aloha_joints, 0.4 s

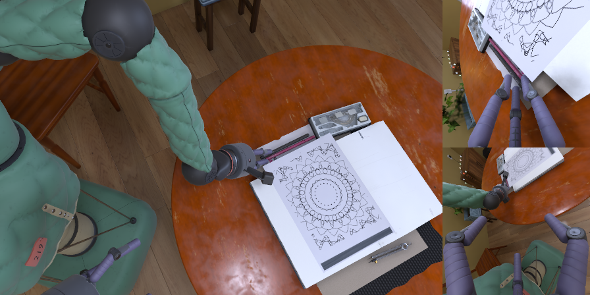R joints -9 -5 34 119 77 20 65, 441 4 1020, 37 65 -66, 78 -61 -16, 102. L joints 13 45 22 96 49 -51 120, 608 356 772, 53 53 -67, 38 -85 -37, 21. Torso joints 200. Camera 577 40 1650, -9 32 -94, 95 31 2
[0.227, 0.786, 0.383, 1.671, 0.850, -0.894, 2.096, 0.20, -0.155, -0.093, 0.597, 2.081, 1.336, 0.340, 1.137, 1.00, 0.200]

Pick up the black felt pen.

[0.228, 0.791, 0.384, 1.667, 0.848, -0.894, 2.097, 0.12, -0.155, -0.091, 0.596, 2.081, 1.335, 0.340, 1.138, 1.00, 0.200]
